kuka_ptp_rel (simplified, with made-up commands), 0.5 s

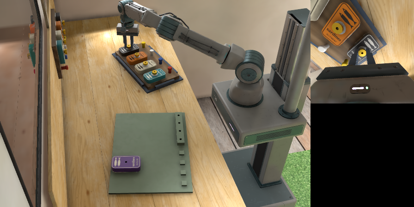R joints 30 69 -57 53 54 79 37, 502 -530 68, 0 0 -100, 94 -34 0, 22. Torso joints 489. Base. Camera 767 1180 1174, -17 -73 -66, -97 24 -1

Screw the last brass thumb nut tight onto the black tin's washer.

PTP_REL {A1 -1.51, A2 2.44, A3 -6.41, A4 -0.06, A5 6.03, A6 2.52, A7 60.17}
GRIP(18.8)
SET_torso({t1 -0.8})
